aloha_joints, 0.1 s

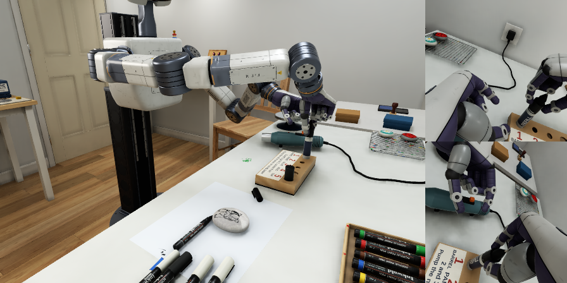R joints 88 9 -76 35 109 -73 -56, 717 -33 118, 1 3 -100, 22 97 4, 9, tips 15 29 124, 15 62 125, 6 45 64, -10 43 57, -22 41 52. L joints 40 18 -35 106 13 -70 94, 660 43 116, 44 -69 -58, -85 -52 -2, 21, tips 15 -22 125, 15 -72 125, 6 -44 74, -10 -41 66, -21 -39 60. Torso joints 532. Base. Camera 881 -791 350, -52 78 -35, 83 55 0
[0.699, 0.319, -0.607, 1.854, 0.220, -1.216, 1.644, 0.22, 0.015, -0.022, 0.125, 0.015, -0.072, 0.125, 0.006, -0.044, 0.074, -0.010, -0.041, 0.066, -0.021, -0.039, 0.060, 1.542, 0.158, -1.319, 0.603, 1.900, -1.275, -0.972, 0.10, 0.015, 0.029, 0.124, 0.015, 0.062, 0.125, 0.006, 0.045, 0.064, -0.010, 0.043, 0.057, -0.022, 0.041, 0.052, 0.532, 0.000, 0.000, 0.000]

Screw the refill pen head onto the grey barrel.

[0.641, 0.202, -0.675, 1.852, -0.145, -1.266, 1.898, 0.24, 0.015, -0.021, 0.124, 0.015, -0.073, 0.125, 0.006, -0.044, 0.074, -0.010, -0.041, 0.066, -0.021, -0.039, 0.060, 1.539, 0.157, -1.319, 0.601, 1.900, -1.273, -0.974, 0.00, 0.015, 0.036, 0.123, 0.016, 0.056, 0.123, 0.006, 0.045, 0.065, -0.010, 0.043, 0.058, -0.022, 0.041, 0.052, 0.532, 0.000, 0.000, 0.000]
